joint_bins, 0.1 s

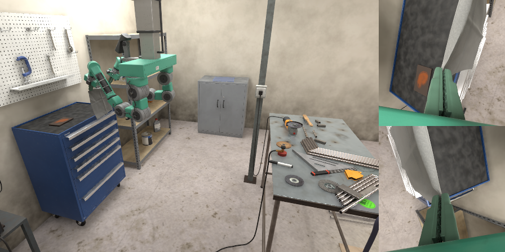R joints -9 -7 85 68 133 144 44, 512 -119 311, 52 24 -82, 85 -1 53, 3. L joints -10 -2 79 71 128 150 41, 511 108 320, 52 -25 -82, -85 0 -53, 2. Torso joints 280. Base. Camera -783 1549 774, 28 -87 -40, -95 -30 -1

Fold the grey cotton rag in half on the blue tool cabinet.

128 127 128 128 128 128 128 10 128 128 128 128 128 128 128 10 128 128 128 128
